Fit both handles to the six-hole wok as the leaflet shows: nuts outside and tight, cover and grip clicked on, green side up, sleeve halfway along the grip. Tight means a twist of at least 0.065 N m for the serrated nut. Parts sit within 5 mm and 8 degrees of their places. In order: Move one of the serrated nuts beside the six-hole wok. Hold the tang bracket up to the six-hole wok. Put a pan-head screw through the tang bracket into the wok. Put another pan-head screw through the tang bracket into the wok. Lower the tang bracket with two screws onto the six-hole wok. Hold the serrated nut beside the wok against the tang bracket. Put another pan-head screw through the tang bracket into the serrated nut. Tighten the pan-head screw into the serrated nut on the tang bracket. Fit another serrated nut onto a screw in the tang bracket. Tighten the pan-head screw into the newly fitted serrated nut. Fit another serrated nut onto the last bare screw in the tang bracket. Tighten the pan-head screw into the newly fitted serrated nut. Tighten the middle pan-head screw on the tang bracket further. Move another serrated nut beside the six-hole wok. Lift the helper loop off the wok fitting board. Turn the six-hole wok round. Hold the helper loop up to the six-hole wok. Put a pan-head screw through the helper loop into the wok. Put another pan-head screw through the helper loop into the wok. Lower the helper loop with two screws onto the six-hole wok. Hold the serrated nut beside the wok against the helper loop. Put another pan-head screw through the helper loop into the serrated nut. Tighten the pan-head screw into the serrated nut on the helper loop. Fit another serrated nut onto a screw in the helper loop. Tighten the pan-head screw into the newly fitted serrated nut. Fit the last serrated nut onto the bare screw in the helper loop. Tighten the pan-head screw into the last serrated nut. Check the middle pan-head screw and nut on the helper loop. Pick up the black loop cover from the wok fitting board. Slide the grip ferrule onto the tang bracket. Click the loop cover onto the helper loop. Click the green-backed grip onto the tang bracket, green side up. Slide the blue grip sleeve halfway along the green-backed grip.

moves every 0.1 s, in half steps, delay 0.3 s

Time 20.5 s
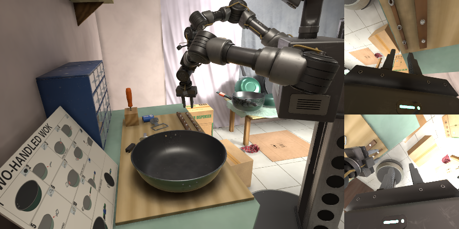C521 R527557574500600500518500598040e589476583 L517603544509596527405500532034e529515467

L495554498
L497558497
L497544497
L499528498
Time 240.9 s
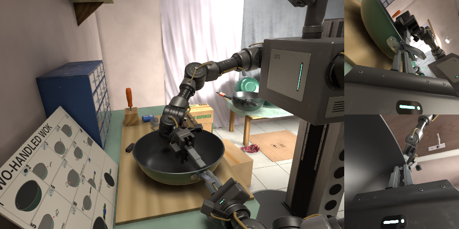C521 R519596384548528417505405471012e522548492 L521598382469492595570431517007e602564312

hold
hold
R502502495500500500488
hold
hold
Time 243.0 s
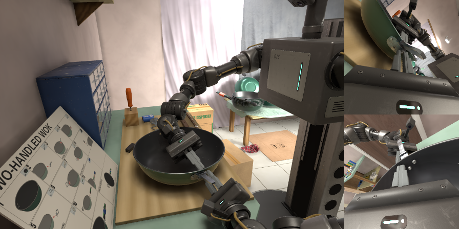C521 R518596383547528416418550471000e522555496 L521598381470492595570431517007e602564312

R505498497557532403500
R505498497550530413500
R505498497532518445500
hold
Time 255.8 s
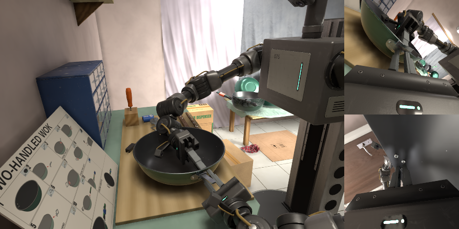C521 R519597383548529417501594533007e526561491 L520598382466495594579444526014e603562311

hold
hold
L501498502500500500486
hold
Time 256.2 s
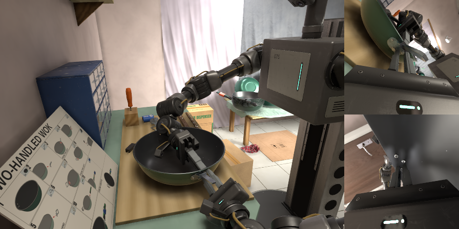C521 R519597383548529417501594533007e526561491 L521598382470492595571431516014e602564313

hold
hold
L500502500
L500502500495496509500
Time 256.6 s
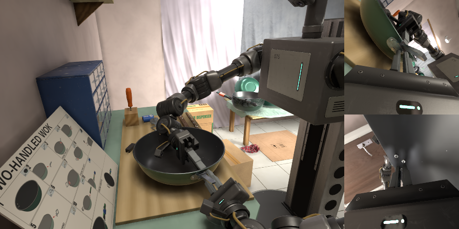C521 R519597383547529417501594533007e526561491 L521598382470492595571431516008e602565313

L498502501489494518500
L498502501484492523500
L498502501485490525500
L497502499485490525500
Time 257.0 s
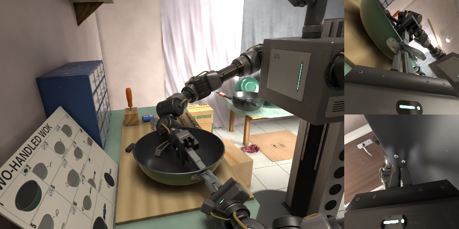C521 R519597383547529417501594533007e526561491 L521598382469492595573434518007e602564312

L497502499483490525500
L497502499483492525500
L497502499483492525500
L497502499489494518500
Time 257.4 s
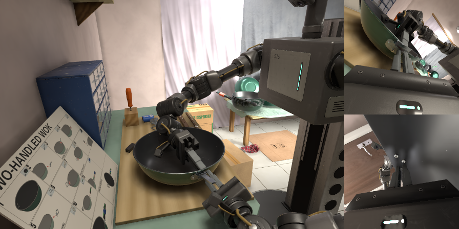C521 R519597383547529417501594533007e526561491 L520598382465496593581449528007e603562311

hold
hold
L497502499492494512500e501492497
L497502499485490525500
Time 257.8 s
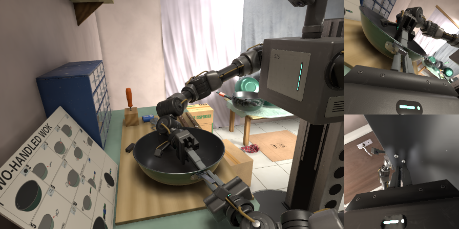C521 R519597383547529417501594533007e526561491 L520598382461498592586463535007e604560310

L497502499481488531500
L497502499481488531500
L497502499481488531500
L497502499481488531500
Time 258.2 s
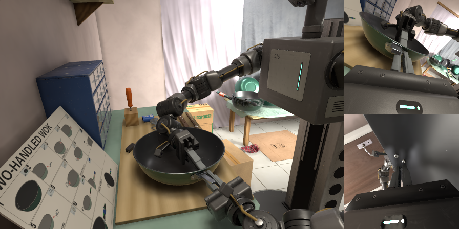C521 R519597383547529417501594533007e526561491 L520598382459499591588472539007e604559310

L497502497481490531500
L497502497481490531500
L497500497481488531500
L497500497482488528500
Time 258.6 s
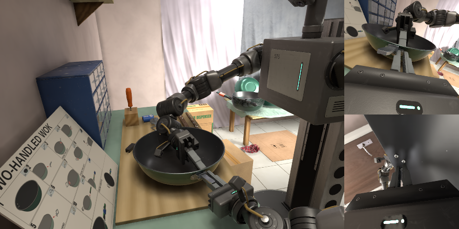C521 R519597383547529417501594533007e526561491 L520598381451500587587498549008e606558309

L497500499489492518500
hold
hold
R503498501499500498510 L499500498498500501510
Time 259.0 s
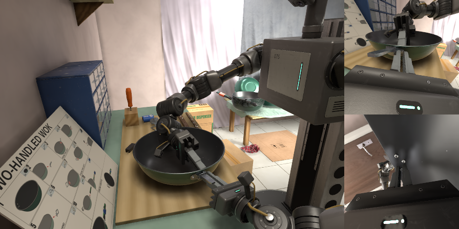C521 R519597383547529417501594533007e526561491 L519599381446499584582521553008e608558308

R503498501499500498505 L499500498498500501506
hold
R500500500500500500500
R500500500
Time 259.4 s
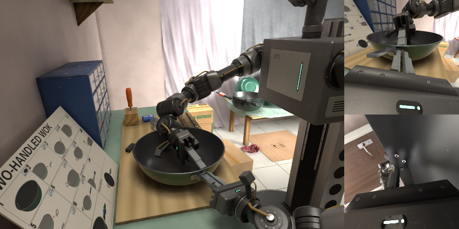C521 R519596383547528417501594533017e526561491 L519599381445499584581523553008e608558308

hold
hold
hold
hold
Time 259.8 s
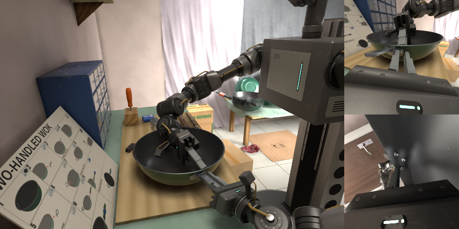C521 R519596383547528417501594533012e526561492 L519599381445499584581523554014e608558308

R499502503
hold
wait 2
R494496511 L506500493503500497500
R490492520496498506500 L509500487507502490500
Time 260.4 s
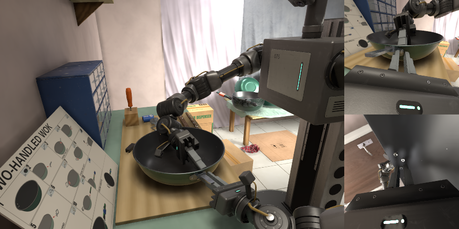C521 R519597383547528417501594533012e526561492 L519599381445499584581523554014e608558308

R491494518482490533500 L511502486511506482500
R497498508464480561500 L509504491517510475500
R498500501455472578500 L506504493518510472500
R498500501452472582500 L504504494518510472500
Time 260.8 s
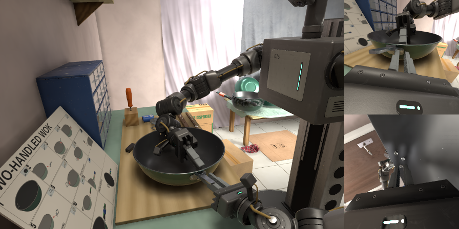C521 R518596385547528417500595532012e525561494 L520599380445499584582520554014e609557308

R500498500452472582500 L506504493517510470500e490498502
R501498502452472582500 L507504492515510471500
R500498500452472582500 L509500487514510474500
R500500500451472580500 L515502480511508477500
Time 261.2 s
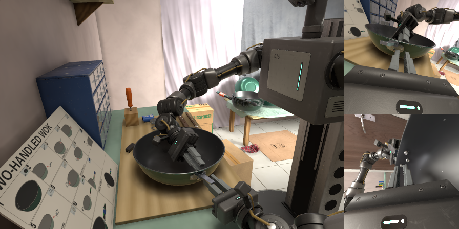C521 R517596386547529417445583497012e523558497 L522600378452499588588495548014e609558308

R500500500451472580500 L533500456507506486500
R499494503456474576500 L551498434
R493456514472484548500 L569492430
R487418528488494521500 L578486444501500497506
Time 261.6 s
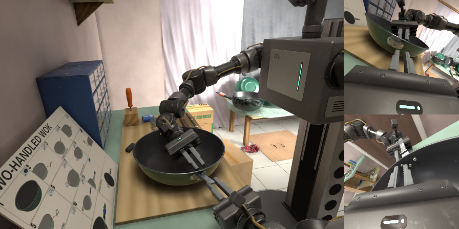C521 R517596386547528417414533462012e522555498 L524600374457499590588475541014e608558308

R477406546 L564468481500500485500
R475420560 L541450512497502470500
R470436578501504497500 L527444529498502461500
R469454594501506497500 L523452531497502460500
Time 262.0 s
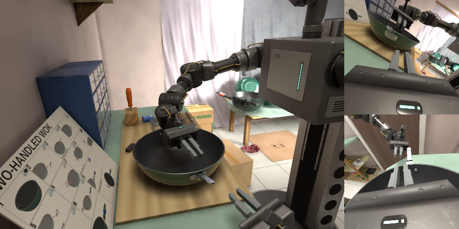C521 R515585389547528416413499451012e519548502 L538598361458500591587472541014e620553305

R466468604499508498500 L520458535498500461500
R466474608500506500500 L515462542495500460500
R467478610500506500500 L510468550495498460500
R466478608500506500500 L505472557495496460500
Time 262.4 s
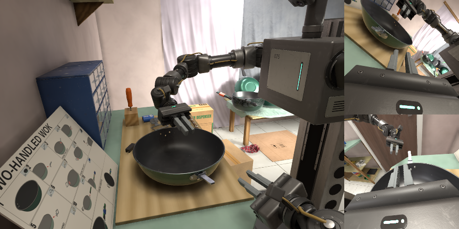C521 R510573406544529415411500454012e516539519 L543588367460513591577451541020e630543302

R465478611499506498500 L501476568496496462500
R465478609500506500500 L498478576496494462500
R465478609500506500500 L494484578496494462500
R466478608500506500500 L493486576495492460500
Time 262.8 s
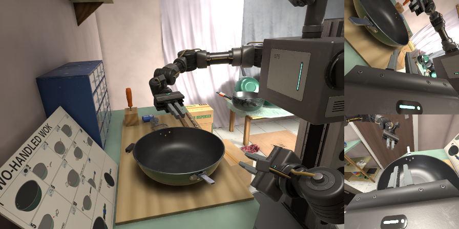C521 R503569428539528413409500459012e517536540 L545582377463526589560433545020e633538301

R466480608499508498500 L493488571493490461500e436490505
R466478608500508500500 L495488571494490463500e431482508
R467478610500506500500 L493488571494488463500e420482513
R466478608500506500500 L493490571494488463500e414482518
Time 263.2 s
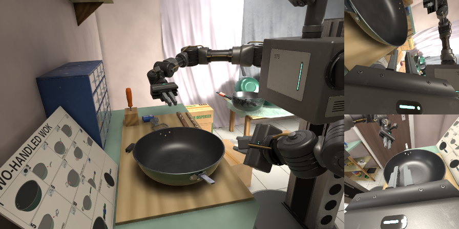C521 R496564451535528411407500463012e522532558 L545579393468539586538422550020e624538302

R464478607500506500500 L491492570492486464500
R466480604500506500500 L490496569492484464500
R473482585500506500500 L488496569490484465500
R483488559 L486500570491484467500
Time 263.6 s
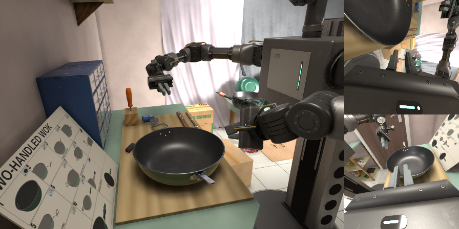C521 R490560473530528409405500469012e528528572 L543577407473551582512418556020e608534305

R491494528 L485502568491482467500
R495496509 L483506567491480467500e401464563
L480508567489480467500e404460573
R500500500 L481510568489480467500e409458584
